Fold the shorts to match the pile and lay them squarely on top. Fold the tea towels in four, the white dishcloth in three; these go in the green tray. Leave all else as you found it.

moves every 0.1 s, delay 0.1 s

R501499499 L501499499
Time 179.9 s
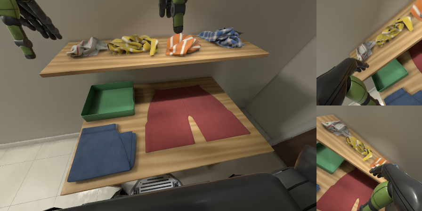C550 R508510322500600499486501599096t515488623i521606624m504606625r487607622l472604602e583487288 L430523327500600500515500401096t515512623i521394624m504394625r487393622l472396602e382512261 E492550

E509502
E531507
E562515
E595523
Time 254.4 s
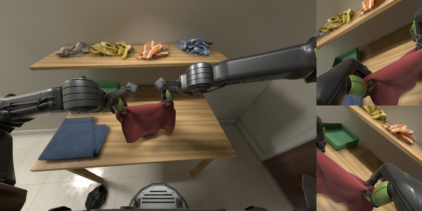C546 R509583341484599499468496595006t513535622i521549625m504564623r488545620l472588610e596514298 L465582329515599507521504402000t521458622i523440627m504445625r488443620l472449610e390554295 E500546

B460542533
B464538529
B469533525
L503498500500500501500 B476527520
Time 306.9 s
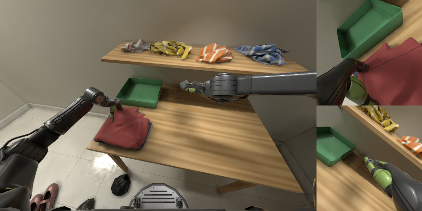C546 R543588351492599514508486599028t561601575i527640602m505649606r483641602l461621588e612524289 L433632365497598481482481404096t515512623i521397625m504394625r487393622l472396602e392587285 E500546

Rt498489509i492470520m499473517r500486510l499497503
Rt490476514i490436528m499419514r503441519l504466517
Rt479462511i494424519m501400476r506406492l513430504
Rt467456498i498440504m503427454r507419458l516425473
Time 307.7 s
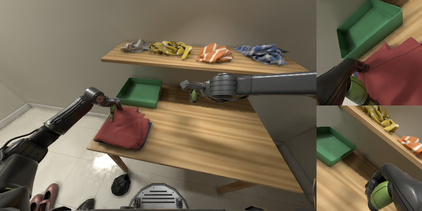C546 R543588351492599514508486599000t523546582i517553626m506544577r489539570l477538563e612524289 L433632365497598481482481404096t515512623i521397625m504394625r487393622l472396602e392587285 E500546

Rl501501497
R497500500500499500500
R488504502500496499500
R480507503500492499500
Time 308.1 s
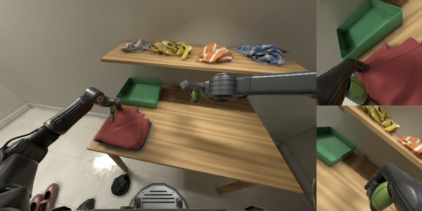C546 R540589352492599514506486599000t521545580i518548625m506544574r490540566l478539560e610524290 L433632365496598481482481404096t515512623i521397625m504394625r487393622l472396602e392587285 E500546

R476509504501491499500 L500499500
R475509505501491499500
R475509505500491499500
R475509506501490499500
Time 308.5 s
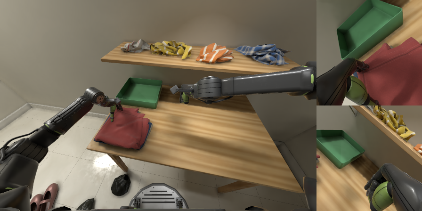C546 R531593354492599513493486599000t521545580i518548625m506544574r490540566l478539560e606525295 L433632365497598481482481404096t515512623i521397625m504394625r487393622l472396602e392587285 E500546

R473510507501489499500
R472512507501489499500e480503516
R471512508501489499500
R471513508501488499500
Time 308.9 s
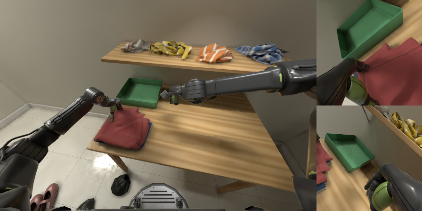C546 R517600358492599513474486596000t521545580i518548625m506544574r490540566l478539560e595527304 L433632365497598481482481403096t515512623i521397625m504394625r487393622l472396602e392587285 E500546

R470513508501488500500
R469513509501488499500
R468514510501487499500
R469515510500487499500
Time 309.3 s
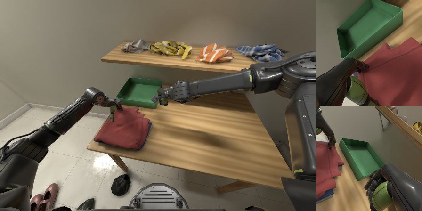C546 R503606363492599512456486589000t521545580i518548625m506544574r490540566l478539560e584531311 L433632365497598481482481404096t515512623i521397625m504394625r487393622l472396602e392587285 E500546

R469516510501487499500
R469515510501488499500
R470514511501490500500
R470514512501491500500e473522509
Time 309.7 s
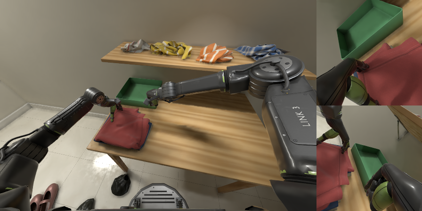C546 R489614368492599511440486579000t521545580i518548625m506544574r490540566l478539560e571536316 L433632365497598481482481404096t515512623i521396625m504394625r487393622l472396602e392587285 E500546

R471514513501492500500e476530508
R472513514501493501500e473525506
R473512514501494501500e469519504
R474513513500495500500
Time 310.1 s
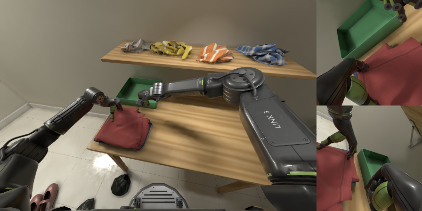C546 R475620374491599510432486572000t521545580i518548625m506544574r490540566l478539560e559546318 L433632365497598481482481404096t515512623i521396625m504394625r487393622l472396602e392587285 E500546

R477513512500495500500
R479512510501495501500e476530499
R483513508501495501500e481535497
R486516506501496500500e481533494
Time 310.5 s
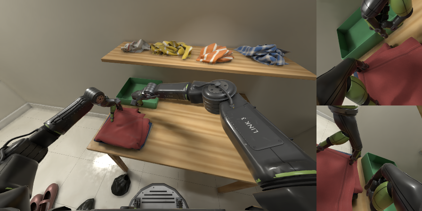C546 R466627379490599509426487566000t521545580i518548625m506544574r490540566l478539560e548558318 L434632365497598481482481404096t515512623i521396625m504394625r487393622l472396602e393587285 E500546

R488518503501498500500e479528494
R492515501e483518495
R497508500e490508497
hold
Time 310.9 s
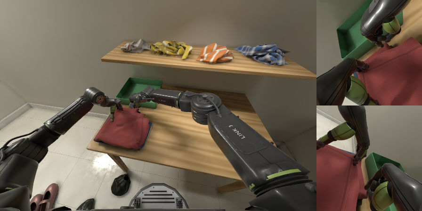C546 R462634381490599509425487565000t521545580i518548625m506544574r490540566l478539560e542565316 L434632365497598481482481404096t515512623i521396625m504394625r487393622l472396602e393587285 E500546

hold
hold
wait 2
R502498498
hold
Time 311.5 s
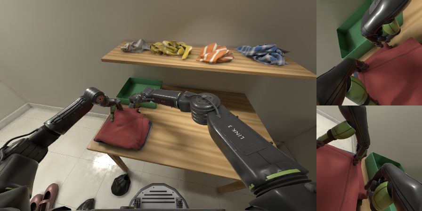C546 R462634381490599509425486565000t521545580i518548625m506544574r490540566l478539560e542565316 L434632365497598481482481404096t515512623i521396625m504394625r487393622l472396602e393587285 E500546

hold
hold
hold
hold
hold
R501498498
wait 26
R501500498
R500502498
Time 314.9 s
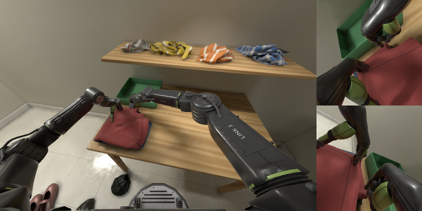C546 R462633381490599509425486565000t521545580i518548625m506544574r490540566l478539560e542565316 L434632365497598481482481404096t515512623i521396625m504394625r487393622l472396602e393587285 E500546

R498505497
R498505496
R499504497
R500503498
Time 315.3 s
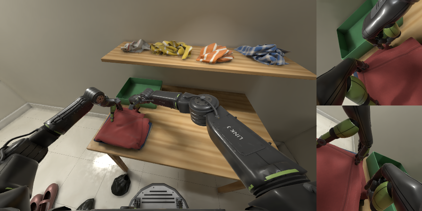C546 R461636380490599509425486565000t521545580i518548625m506544574r490540566l478539560e541567315 L434632365497598481482481404096t515512623i521396625m504394625r487393622l472396602e393587285 E500546

R501502498
R502501498
R502501498
R502501498
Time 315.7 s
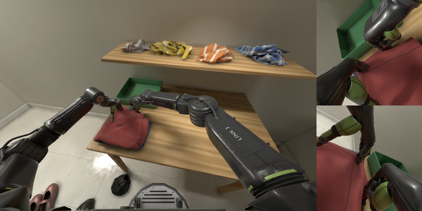C546 R461637380490599509425486565000t521545580i518548625m506544574r490540566l478539560e541568315 L434632365497598481482481404096t515512623i521396625m504394625r487393622l472396602e393587285 E500546

R502501499
R502501499
R502501498
R502501498
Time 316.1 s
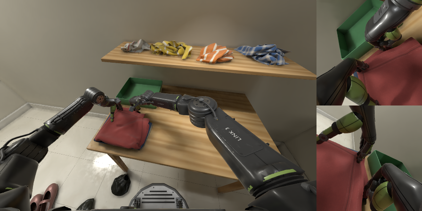C546 R461638380490599509425486565000t521545580i518548625m506544574r490540566l478539560e541568315 L434632365497598481482481404096t515512623i521396625m504394625r487393622l472396602e393587285 E500546

R502502498i499499500
hold
hold
R502502498
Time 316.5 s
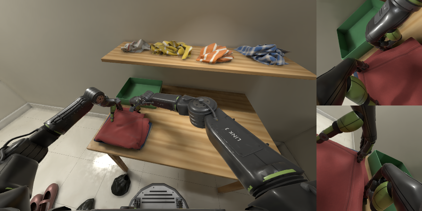C546 R461639380489599509425486565000t521544580i517547624m506544574r490540566l478539560e541569315 L434632365497598481482481404096t515512623i521396625m504394625r487393622l472396602e393587285 E500546

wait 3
Ri499501500 L501499499
L501500499
Ri499502501
R503502498 L501500499
L501501499
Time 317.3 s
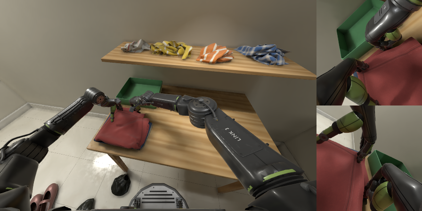C546 R461639380489599509425486565000t521544580i517548624m506544574r490540566l478539560e541569315 L434632365497598481482481404096t515512623i521396625m504394625r487393622l472396602e393587285 E500546

hold
L501500499
L501500499
L501500499
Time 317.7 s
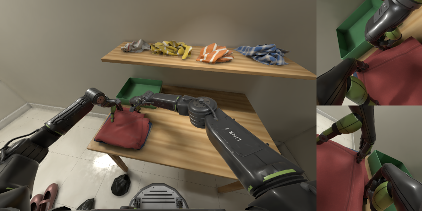C546 R461639380489599509425486565000t521544580i517548625m506544574r490540566l478539560e541569315 L434633365497598481482481403096t515512623i521396625m504394625r487393622l472396602e393588285 E500546

L500501499
Ri499500500
L501500498
L501500498
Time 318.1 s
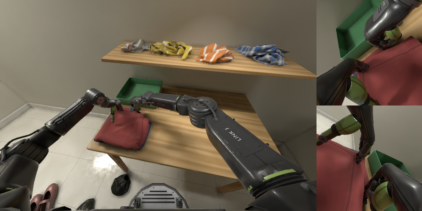C546 R461639380489599509425486565000t521544580i517548625m506544574r490540566l478539560e541569315 L434633365497598481482481403096t515512623i521396625m504393625r487393622l472396602e393588285 E500546

Ri499500500 Lm500500501
Ri499500500
Ri500499500 L501500499m500501501
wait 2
Re497496500
L500500499
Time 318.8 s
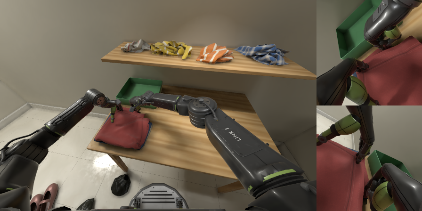C546 R461639380489599509425486565000t521544580i517548625m506544574r490540566l478539560e540568315 L434633365497598482482481403096t515512623i521395625m504393626r487393622l472396602e393588285 E500546

L498500500m500501500
L496500501
L495500501
L495500501m499501500
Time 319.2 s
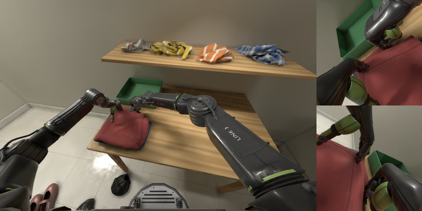C546 R461639380489599509425486565000t521544580i517548625m506544574r490540566l478539560e540567316 L433633365497598482482481403096t515512623i521396625m505394625r487393622l472396602e392588285 E500546

L495500501
L495500501m498500500
L495500501
L494500501
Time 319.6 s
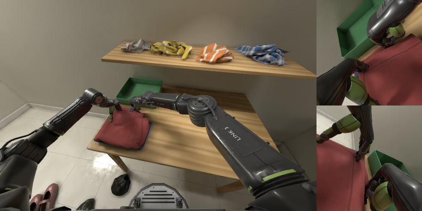C546 R461639380489599509425486565000t521544580i517548625m506544574r490540566l478539560e540567316 L431633366497598482482481404096t515512623i521396625m505395625r487393622l472396602e392587285 E500546

L494500501m498499500
L495500501i500498499
L495500501
L494500501m498498500
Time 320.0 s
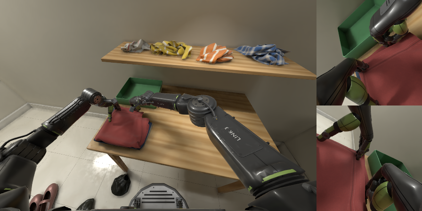C546 R461639380489599509425486565000t521544580i517548625m506544574r490540566l478539560e540567316 L429633367497598482481481404096t515512623i521396625m504395625r487393622l472396602e392587284 E500546

L495500501i501496499
L495500501i501495498
L495500501i501495498
Ri500498499 L494500501i500498499
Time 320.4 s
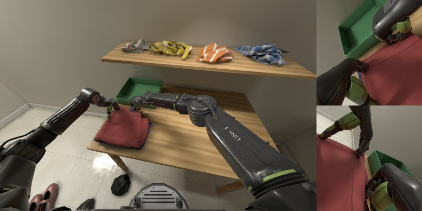C546 R461639380489599509425486565000t521544580i517548625m506544574r490540566l478539560e540567316 L427633367497598482482481404096t515512623i521394624m504394625r487393622l472396602e391587284 E500546

L494500501i500501501
L496500501m498499500
L498500500
Li499502501
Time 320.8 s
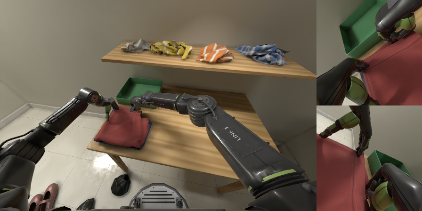C546 R461639380489599509425486565000t521544580i517548624m506544574r490540566l478539560e540567316 L425634368497598481482481404096t515512623i522393624m503393625r487393622l472396602e391586284 E500546

Ri500497499
Ri501496498
Ri501495498 Lm500501500
Ri501493497 L499500500i499501500m501501500
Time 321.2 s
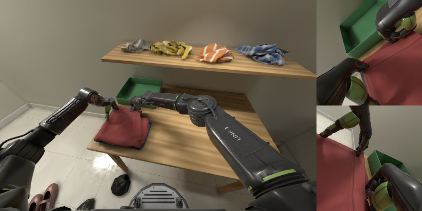C546 R461639380489599509425486565000t521544580i517547624m506544574r490540566l478539560e540567315 L425634368497598481482481403096t515512623i521394624m503393625r487393622l472396602e391586284 E500546

Ri501491497 L497500500
Ri502490496 L496500500
R502502497i501492497 L496500500i499498499
Ri501495497 L496499499i499496499
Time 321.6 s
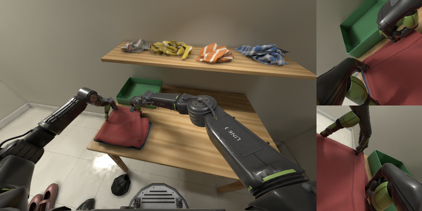C546 R462639380489599509425486565000t521544580i518543623m506544574r490540566l478539560e540567315 L423634368497598481482481404096t515512623i521398625m504394625r487393622l472396602e391586284 E500546

L497500499i499495498
hold
Ri501496498 L500499500i500495498
R502502498i501495498
